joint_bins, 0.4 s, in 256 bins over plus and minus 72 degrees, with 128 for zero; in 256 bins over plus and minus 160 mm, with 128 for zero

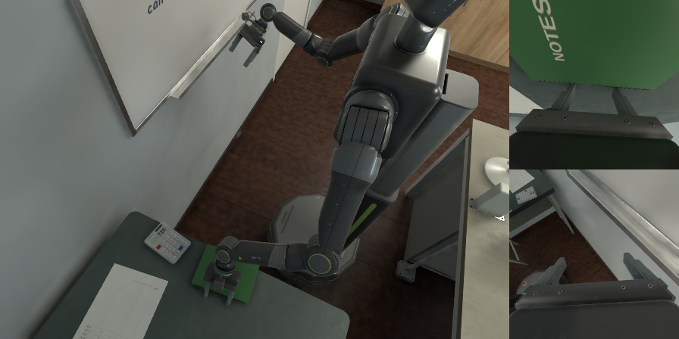R joints 31 27 82 61 -86 132, 631 -251 293, 35 57 -75, 84 -54 -2, 110. L joints -10 35 75 3 -69 -82, 283 611 21, -6 53 -84, -99 -12 0, 70. Torso joints 856. Camera 153 753 1113, 18 -51 -84, -91 -41 6

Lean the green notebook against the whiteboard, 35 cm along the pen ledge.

128 128 128 128 128 128 255 127 122 136 121 121 130 163 128
